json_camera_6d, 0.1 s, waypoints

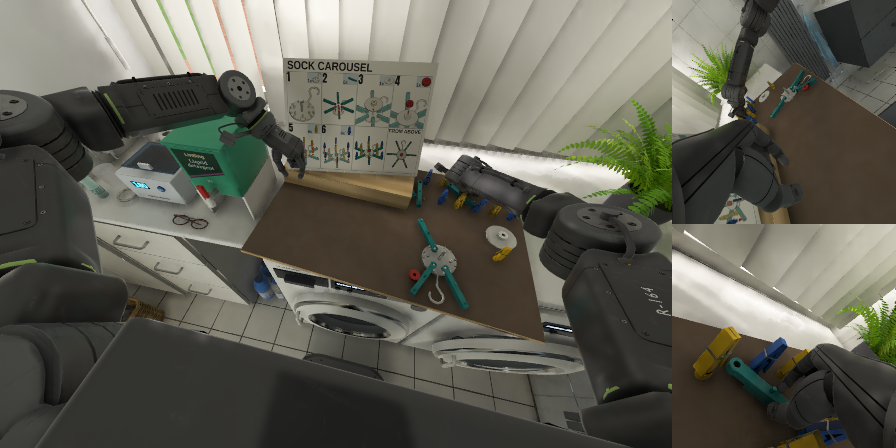R 421 -94 731, 13 51 85, 86 -49 16, 5, tips 12 27 105, 13 52 105, 5 36 63, -8 34 56, -18 33 50. L -110 -126 567, 1 58 81, -98 -17 13, 14, tips 12 -21 104, 12 -58 105, 6 -36 62, -8 -34 55, -18 -33 50. Base. Head 13 54. Camera 573, 0 -58 -81
{"right": {"position": [0.421, -0.094, 0.731], "rotation": [-0.493, -0.709, 0.504, 0.860, -0.486, 0.158], "gripper": 0.005, "thumb": [0.012, 0.027, 0.105], "index": [0.013, 0.052, 0.105], "middle": [0.005, 0.036, 0.063], "ring": [-0.008, 0.034, 0.056], "little": [-0.018, 0.033, 0.050]}, "left": {"position": [-0.110, -0.126, 0.567], "rotation": [-0.213, 0.796, -0.567, -0.977, -0.170, 0.129], "gripper": 0.014, "thumb": [0.012, -0.021, 0.104], "index": [0.012, -0.058, 0.105], "middle": [0.006, -0.036, 0.062], "ring": [-0.008, -0.034, 0.055], "little": [-0.018, -0.033, 0.050]}, "base": [0.000, 0.000, 0.000], "head": [0.221, 0.949]}

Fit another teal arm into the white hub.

{"right": {"position": [0.421, -0.090, 0.735], "rotation": [-0.493, -0.705, 0.510, 0.859, -0.489, 0.155], "gripper": 0.000, "thumb": [0.012, 0.031, 0.105], "index": [0.013, 0.049, 0.105], "middle": [0.005, 0.037, 0.062], "ring": [-0.008, 0.034, 0.056], "little": [-0.018, 0.033, 0.051]}, "left": {"position": [-0.110, -0.126, 0.567], "rotation": [-0.218, 0.797, -0.563, -0.976, -0.176, 0.128], "gripper": 0.013, "thumb": [0.012, -0.021, 0.104], "index": [0.013, -0.057, 0.105], "middle": [0.006, -0.036, 0.063], "ring": [-0.008, -0.034, 0.054], "little": [-0.018, -0.033, 0.050]}, "base": [0.000, 0.000, 0.000], "head": [0.210, 0.944]}
